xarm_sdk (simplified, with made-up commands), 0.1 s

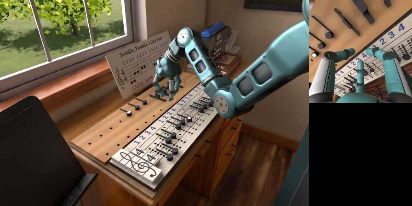R 276 -436 83, 1 0 -100, -88 47 -1, 33, tips 0 -25 152, 22 12 152, -22 13 152. Base. Camera 432 315 528, -11 -84 -53, -99 15 -3
arm.set_servo_cartesian([275.8, -436.3, 83.4, -179.7, 0.2, -118.3])
arm.set_gripper_position(191)
arm.move_thumb(0.0, -24.8, 152.1)
arm.move_index(21.5, 12.4, 152.2)
arm.move_middle(-21.8, 12.6, 152.5)
base.move(0.0, 0.0, 0.0)

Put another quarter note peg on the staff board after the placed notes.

arm.set_servo_cartesian([327.7, -438.2, 84.2, -179.7, 0.2, -118.3])
arm.set_gripper_position(194)
arm.move_thumb(0.0, -24.9, 152.1)
arm.move_index(22.3, 12.8, 152.3)
arm.move_middle(-21.7, 12.6, 152.5)
base.move(0.1, 0.0, 0.0)
